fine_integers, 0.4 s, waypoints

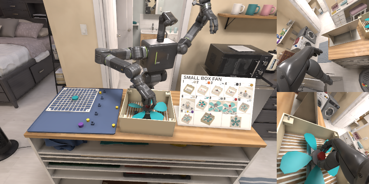R 518 -342 98, 0 0 -100, 86 51 0, 37, tips 15 20 125, 24 73 126, 6 73 126, -10 40 66, -21 39 59. L 261 238 442, 0 0 -100, -100 0 0, 96, tips 15 12 123, 21 -106 124, 4 -106 125, -13 -107 122, -28 -104 102. Base. Camera 1130 -682 640, -76 34 -55, 39 92 3
51807,-34173,9806,15570,27279,77,3718,1483,2044,12463,2361,7273,12550,595,7251,12563,-1003,4039,6600,-2095,3861,5928,26131,23850,44209,22195,-22225,-18,9600,1503,1199,12309,2111,-10565,12424,399,-10619,12530,-1255,-10691,12154,-2815,-10437,10222,0,0,0

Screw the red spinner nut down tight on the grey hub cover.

51860,-34370,9767,15613,27270,73,3734,1527,2007,12460,2360,7267,12552,592,7236,12559,-1009,4020,6510,-2053,3868,5943,26166,23821,44206,22201,-22235,-35,9600,1500,1198,12309,2112,-10565,12424,399,-10619,12530,-1256,-10691,12154,-2815,-10437,10222,-8,-13,-1
